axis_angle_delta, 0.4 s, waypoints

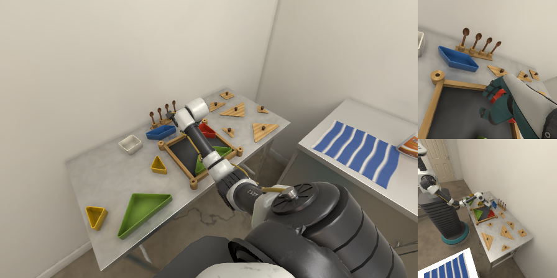R 571 -365 948, -3 11 -99, 90 -44 -8, 24, tips 15 27 124, 24 66 125, 6 66 125, -10 41 63, -21 39 58. Base. Head -40 46. Camera 56 -56 1530, 53 -44 -72, -64 -77 0

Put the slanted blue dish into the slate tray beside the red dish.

position: 13.2 6.7 -1.8; rotation: -0.29 -0.52 0.80 29.1; gripper: 2.3; thumb: 0.0 0.0 0.0; index: 0.0 0.0 0.0; ring: 0.0 -0.1 0.3; little: 0.0 0.0 0.1
base: 0.0 0.0 0.0
